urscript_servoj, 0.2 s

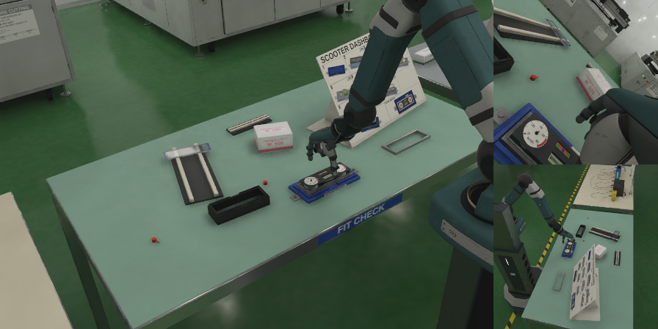R joints 92 36 125 -19 -3, 55 -499 72, -3 -2 -100, 0 -100 2, 58, tips 15 -3 124, 15 96 126, 6 43 75. Torso joints 662. Base. Camera 858 376 871, -45 -70 -56, -82 57 -7
servoj([1.6084, 0.6206, 2.1834, -0.3333, -0.0441])
rq_move(101)
set_thumb([0.015, -0.003, 0.124])
set_index([0.015, 0.096, 0.126])
set_middle([0.006, 0.043, 0.075])
set_torso([0.662])
set_base([0.000, 0.000, 0.0000])

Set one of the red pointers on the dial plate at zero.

servoj([1.5301, 0.6345, 2.1589, -0.3395, -0.0982])
rq_move(137)
set_thumb([0.015, 0.007, 0.119])
set_index([0.015, 0.085, 0.117])
